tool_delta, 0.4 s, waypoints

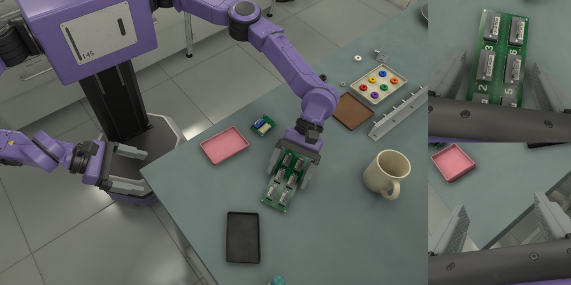R -181 684 355, 87 50 2, 3 0 -100, 85. L 192 745 375, -33 71 -62, -88 0 47, 83. Camera 767, 0 84 54, 100 0 0

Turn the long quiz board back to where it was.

R500500500500500500500 L507500493500500500503
